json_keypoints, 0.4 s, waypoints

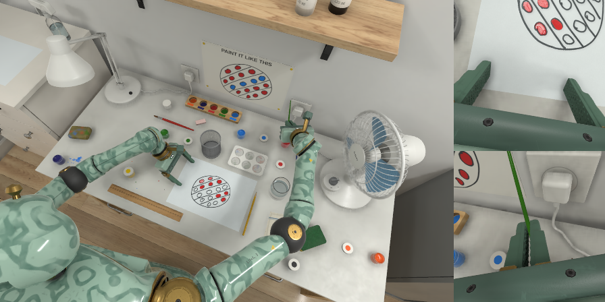R 786 -453 863, 79 23 -57, 27 -96 0, 5. L 536 -87 766, -11 -54 -84, -98 20 0, 96. Base. Camera 192 -323 1700, 45 9 -89, 22 -98 1
{"right": {"points": [690.7, -479.7, 930.7, 782.3, -440.7, 862.6, 789.0, -464.4, 862.5]}, "left": {"points": [549.0, -22.9, 866.7, 478.8, -75.4, 766.3, 592.4, -98.9, 766.2]}, "base": [0.0, 0.0, 0.000]}

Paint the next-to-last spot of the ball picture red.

{"right": {"points": [691.3, -479.7, 910.4, 783.4, -442.8, 842.1, 789.0, -462.4, 842.1]}, "left": {"points": [549.3, -23.0, 862.7, 479.1, -74.6, 761.8, 592.7, -98.1, 761.5]}, "base": [0.0, -0.1, 0.000]}
